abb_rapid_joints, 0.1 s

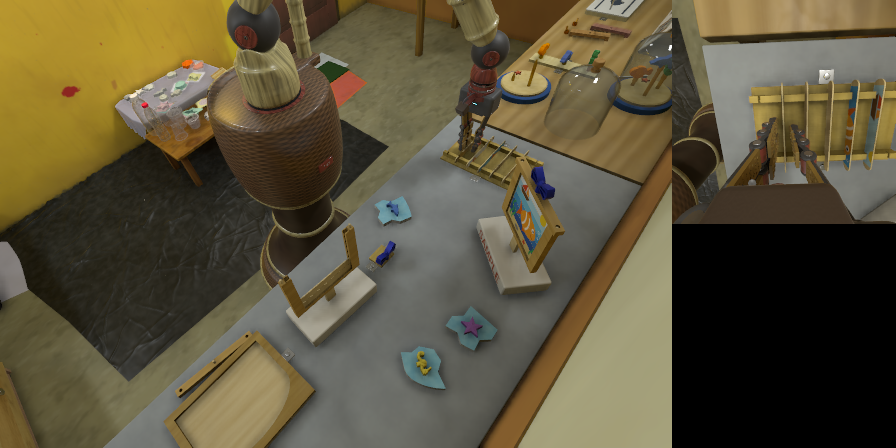R joints -31 26 37 87 -1 29 -57, 525 289 834, -1 0 -100, 100 -3 -1, 18. Torso joints 262. Base. Camera 853 -519 1577, -48 38 -79, 74 66 -13
MoveAbsJ [-31.0,25.6,37.4,87.4,-0.5,29.0,-57.1], vmax, fine, tool0;
g_MoveTo 17.9;
Set_torso [261.9];
Set_base [0.0,0.0,0.0];

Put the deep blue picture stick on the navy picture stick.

g_MoveTo 0.0;
